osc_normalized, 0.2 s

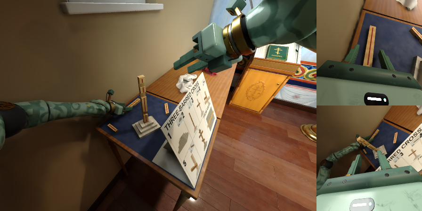R 496 -61 390, 51 58 -64, 44 -81 -39, 46. L 719 229 31, 72 -41 -56, -50 -87 0, 58. Base. Camera 174 3 523, 75 3 -66, 4 -100 0

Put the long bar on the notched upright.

[0.000, 0.000, 0.000, 0.000, 0.000, 0.000, 0.16, 0.011, -0.020, -0.056, 0.000, 0.000, 0.000, -0.05, 0.000, 0.000, 0.000]
